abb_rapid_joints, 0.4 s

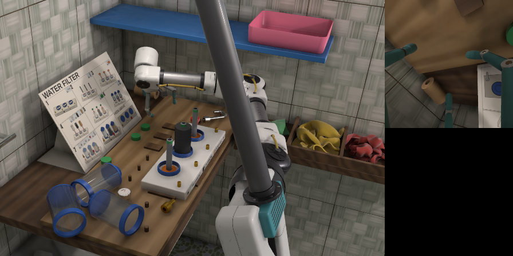R joints 131 71 -106 93 65 -98 -14, 664 -669 845, 10 -51 -86, 87 47 -18, 113, tips 0 -73 200, 38 22 201, -63 37 200. Torso joints 112. Base. Camera -25 849 1702, 29 -82 -50, -93 -36 5
MoveAbsJ [131.2,71.3,-105.8,92.6,65.2,-97.9,-13.6], vmax, fine, tool0;
g_MoveTo 113.2;
Set_thumb [0.0,-72.6,199.7];
Set_index [37.7,21.7,201.4];
Set_middle [-63.1,36.5,200.0];
Set_torso [112.0];
Set_base [0.0,0.0,0.0];

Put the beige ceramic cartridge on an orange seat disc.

MoveAbsJ [131.1,71.2,-105.9,92.6,65.2,-97.8,-13.4], vmax, fine, tool0;
g_MoveTo 103.9;
Set_thumb [0.0,-73.3,199.8];
Set_index [24.2,13.5,201.3];
Set_middle [-63.4,36.7,199.9];
Set_base [-0.1,0.0,0.0];
